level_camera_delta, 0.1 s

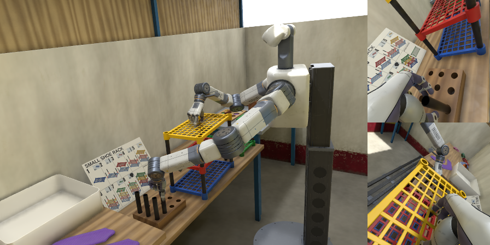R 35 512 1527, 0 100 1, -50 1 -86, 34, tips 15 11 124, 15 75 125, 6 45 63, -10 43 56, -22 42 51. L -168 709 1163, 0 100 0, 17 1 -98, 34, tips 15 -22 124, 24 -71 125, 7 -72 125, -10 -40 66, -22 -40 59. Base. Camera 848, -3 30 95, 100 10 0

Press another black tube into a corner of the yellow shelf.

R500511500500500500485t500517498i502484498m500500500r500500500l501499500 L500500500500500500501t500500500i500500500m500500500r500500500l500500500 B500500500
